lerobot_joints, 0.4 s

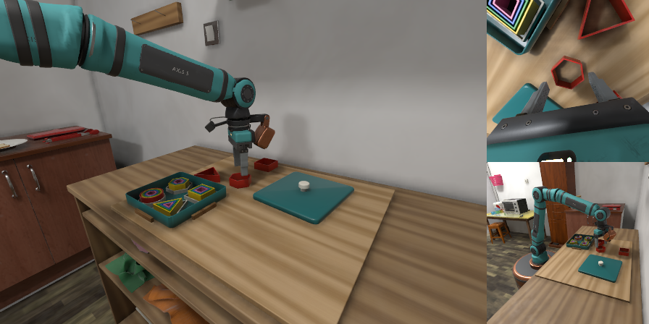R joints 3 14 95 0 72 27, 781 -32 71, 0 0 -100, 49 87 0, 76. Base. Camera 304 -543 340, 65 68 -34, 71 -70 -5
{"j1.pos": 2.6, "j2.pos": 13.6, "j3.pos": 94.6, "j4.pos": 0.2, "j5.pos": 71.8, "j6.pos": 26.9, "grip.pos": 69, "forward.pos": 0.0, "left.pos": 0.0, "turn_left.pos": 0.0}

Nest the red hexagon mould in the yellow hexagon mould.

{"j1.pos": 2.3, "j2.pos": 13.9, "j3.pos": 96.3, "j4.pos": -0.1, "j5.pos": 69.5, "j6.pos": 27.6, "grip.pos": 69, "forward.pos": 0.1, "left.pos": 0.0, "turn_left.pos": 0.0}
